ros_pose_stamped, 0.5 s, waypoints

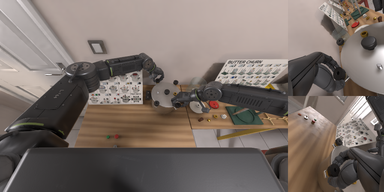R 379 -206 163, 0 -2 -100, 34 94 -2, 31, tips 11 19 104, 20 63 105, 6 62 105, -8 34 52, -18 33 48. L 574 -95 166, 0 2 -100, -39 92 2, 31, tips 14 -19 104, 20 -64 105, 5 -63 105, -8 -34 52, -18 -33 47. Base. Head 0 58. Camera 123 -1 678, 53 0 -85, 0 -100 0
right_pose: {position: {x: 0.3786, y: -0.2059, z: 0.1629}, orientation: {x: -0.170, y: -0.985, z: 0.008, w: 0.000}}
right_gripper: {position: 0.0311}
right_thumb: {thumb_x: 0.0114, thumb_y: 0.0189, thumb_z: 0.1041}
right_index: {index_x: 0.0203, index_y: 0.0632, index_z: 0.1051}
right_middle: {middle_x: 0.0058, middle_y: 0.0621, middle_z: 0.1047}
right_ring: {ring_x: -0.0081, ring_y: 0.0341, ring_z: 0.0523}
right_little: {little_x: -0.0175, little_y: 0.0328, little_z: 0.0477}
left_pose: {position: {x: 0.5738, y: -0.0951, z: 0.1657}, orientation: {x: -0.200, y: 0.980, z: 0.011, w: 0.003}}
left_gripper: {position: 0.0313}
left_thumb: {thumb_x: 0.0143, thumb_y: -0.0194, thumb_z: 0.1039}
left_index: {index_x: 0.0195, index_y: -0.0635, index_z: 0.1052}
left_middle: {middle_x: 0.0052, middle_y: -0.0631, middle_z: 0.1050}
left_ring: {ring_x: -0.0082, ring_y: -0.0340, ring_z: 0.0521}
left_little: {little_x: -0.0179, little_y: -0.0328, little_z: 0.0469}
base: {forward: 0.0000, left: 0.0000, turn_left: 0.000}
head: {pan: -0.001, tilt: 1.012}

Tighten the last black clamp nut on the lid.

right_pose: {position: {x: 0.3803, y: -0.2035, z: 0.1644}, orientation: {x: 0.397, y: -0.918, z: -0.001, w: -0.003}}
right_gripper: {position: 0.0332}
right_thumb: {thumb_x: 0.0126, thumb_y: 0.0164, thumb_z: 0.1041}
right_index: {index_x: 0.0203, index_y: 0.0628, index_z: 0.1051}
right_middle: {middle_x: 0.0059, middle_y: 0.0622, middle_z: 0.1047}
right_ring: {ring_x: -0.0081, ring_y: 0.0340, ring_z: 0.0548}
right_little: {little_x: -0.0175, little_y: 0.0328, little_z: 0.0494}
left_pose: {position: {x: 0.5705, y: -0.0971, z: 0.1659}, orientation: {x: -0.699, y: 0.716, z: 0.000, w: -0.002}}
left_gripper: {position: 0.0343}
left_thumb: {thumb_x: 0.0127, thumb_y: -0.0166, thumb_z: 0.1042}
left_index: {index_x: 0.0194, index_y: -0.0641, index_z: 0.1052}
left_middle: {middle_x: 0.0052, middle_y: -0.0627, middle_z: 0.1050}
left_ring: {ring_x: -0.0082, ring_y: -0.0339, ring_z: 0.0550}
left_little: {little_x: -0.0180, little_y: -0.0328, little_z: 0.0489}
